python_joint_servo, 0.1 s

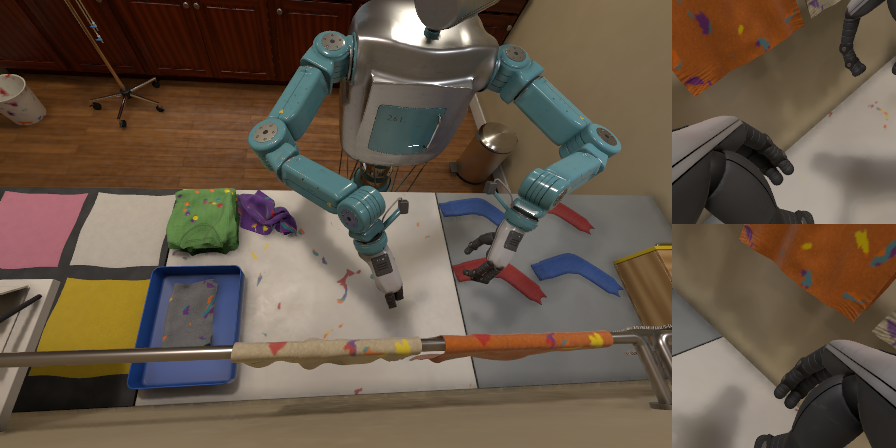R joints 87 31 -66 82 68 -68 38, 626 -109 249, -6 24 -97, 97 25 0, 40, tips 15 20 124, 21 74 125, 4 74 125. L joints 91 38 -75 98 67 -67 55, 574 98 247, -5 -25 -97, -98 20 0, 40, tips 15 -19 124, 21 -74 125, 4 -74 125. Torso joints 301. Base. Camera 808 -290 905, -45 9 -89, 2 100 9
right.servo_j([1.516, 0.538, -1.152, 1.422, 1.187, -1.194, 0.655])
right.gripper.move(0.040)
right.move_thumb(0.015, 0.020, 0.124)
right.move_index(0.021, 0.074, 0.125)
right.move_middle(0.004, 0.074, 0.125)
left.servo_j([1.586, 0.657, -1.307, 1.717, 1.162, -1.175, 0.961])
left.gripper.move(0.040)
left.move_thumb(0.015, -0.019, 0.124)
left.move_index(0.021, -0.074, 0.125)
left.move_middle(0.004, -0.074, 0.125)
torso.move(0.301)
base.move(0.000, 0.000, 0.000)

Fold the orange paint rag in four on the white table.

right.servo_j([1.519, 0.563, -1.123, 1.479, 1.147, -1.217, 0.858])
left.servo_j([1.609, 0.699, -1.296, 1.722, 1.157, -1.177, 1.102])
left.move_thumb(0.015, -0.020, 0.124)
